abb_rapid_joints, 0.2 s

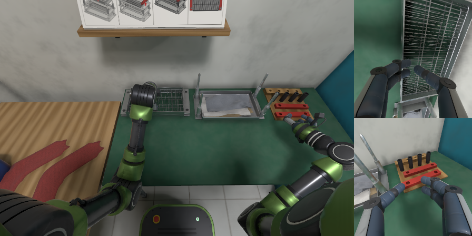R joints 56 3 119 68 -91 51, 504 -529 905, 85 -31 -42, -34 -94 0, 33, tips 0 -25 145, 12 24 146, -12 24 146. L joints -15 15 118 -13 -79 -168, 605 113 877, 27 0 -96, 96 1 27, 5, tips 0 10 142, 12 -12 145, -12 -12 145. Torso joints 479. Base. Head 0 55. Camera 105 -1 1474, 57 0 -82, 0 -100 0
T_ROB_R: MoveAbsJ [55.7,3.2,119.1,68.2,-90.6,50.8], vmax, fine, tool0;
T_ROB_R: g_MoveTo 32.6;
T_ROB_R: Set_thumb [0.0,-25.3,145.4];
T_ROB_R: Set_index [11.5,24.3,146.4];
T_ROB_R: Set_middle [-11.5,24.5,146.4];
T_ROB_L: MoveAbsJ [-15.3,14.9,118.1,-13.1,-78.7,-168.1], vmax, fine, tool0;
T_ROB_L: g_MoveTo 5.3;
T_ROB_L: Set_thumb [0.0,10.5,142.4];
T_ROB_L: Set_index [11.5,-11.9,144.7];
T_ROB_L: Set_middle [-11.5,-12.0,144.7];
Set_torso [479.2];
Set_base [0.0,0.0,0.0];
Set_head [-0.1,54.9];

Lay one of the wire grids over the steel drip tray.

T_ROB_R: g_MoveTo 32.9;
T_ROB_R: Set_thumb [0.0,-26.0,145.4];
T_ROB_R: Set_index [11.5,24.4,146.4];
T_ROB_R: Set_middle [-11.5,24.6,146.3];
T_ROB_L: MoveAbsJ [-15.9,12.2,120.6,-14.1,-76.2,-167.5], vmax, fine, tool0;
T_ROB_L: g_MoveTo 9.2;
T_ROB_L: Set_thumb [0.0,17.5,145.4];
T_ROB_L: Set_index [11.5,-15.9,146.7];
T_ROB_L: Set_middle [-11.5,-16.0,146.7];
Set_base [-0.1,-0.1,0.0];
